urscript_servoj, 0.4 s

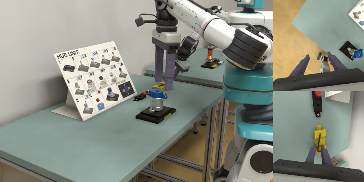R joints 108 63 -131 133 -132 75 -157, 423 -331 42, 42 -27 -87, 73 -47 50, 22. L joints 122 80 -96 119 108 -109 -108, 337 368 238, 0 0 -100, 50 -86 0, 80. Torso joints 382. Base. Camera 182 1353 531, 23 -92 -31, -97 -25 2
servoj([1.8781, 1.0967, -2.2857, 2.3189, -2.2994, 1.3162, -2.7487]) # right
rq_move(211) # right
servoj([2.1243, 1.3970, -1.6787, 2.0800, 1.8786, -1.8972, -1.8843]) # left
rq_move(95) # left
set_torso([0.382])
set_base([0.000, 0.000, 0.0000])

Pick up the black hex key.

servoj([1.8705, 1.0983, -2.2895, 2.3157, -2.3185, 1.3113, -2.7423]) # right
rq_move(225) # right
servoj([2.1259, 1.3950, -1.6775, 2.0786, 1.8800, -1.8993, -1.8833]) # left
set_base([0.000, 0.000, 0.0001])
